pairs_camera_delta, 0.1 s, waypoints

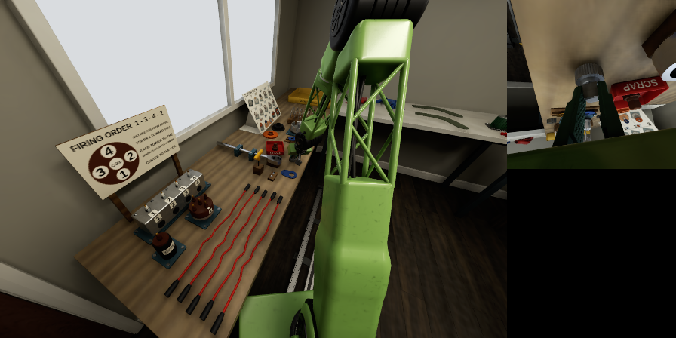R 230 -73 982, -6 27 96, -100 6 -7, 19. Base. Head -4 40. Camera 605, 0 -77 -64

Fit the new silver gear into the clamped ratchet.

position x=-5 y=-12 z=-17 rotation rx=-0.3 ry=-0.1 rz=-0.1 grip=-8 | base forward=+0 left=+0 turn_left=+0.0 | head pan=+0.4 tilt=+0.1
